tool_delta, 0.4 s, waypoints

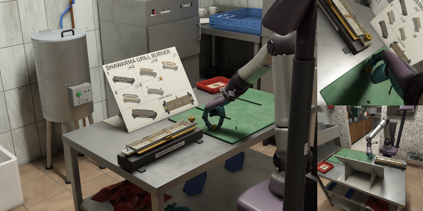R 191 718 1614, 0 100 0, -92 -1 38, 19, tips 15 29 124, 24 63 126, 6 63 125, -9 40 58, -21 40 53. Base. Camera 751, -2 36 93, 100 5 0

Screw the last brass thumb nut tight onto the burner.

R499501483500500500485t501512497i499495499m500494498r499501498l500501498 B500500500
